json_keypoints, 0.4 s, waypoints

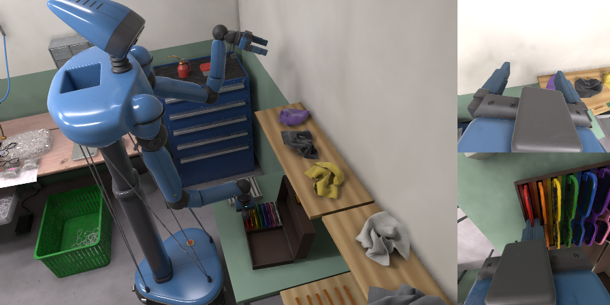R 412 -171 48, 0 0 -100, 99 -13 0, 4. L 676 234 743, 87 -32 -37, -35 -94 0, 94. Base. Camera 167 -1257 1463, 13 74 -66, 96 -26 -9
{"right": {"points": [411.6, -171.2, 167.7, 399.7, -169.8, 47.7, 423.4, -173.0, 47.7]}, "left": {"points": [571.1, 273.0, 787.4, 655.9, 181.0, 742.7, 695.3, 288.0, 742.7]}, "base": [0.0, 0.0, 0.000]}

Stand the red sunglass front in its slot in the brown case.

{"right": {"points": [411.6, -171.5, 165.9, 394.6, -169.5, 45.9, 428.3, -173.9, 45.9]}, "left": {"points": [571.3, 273.0, 787.4, 656.0, 180.9, 742.7, 695.5, 287.9, 742.7]}, "base": [0.2, 0.0, 0.000]}
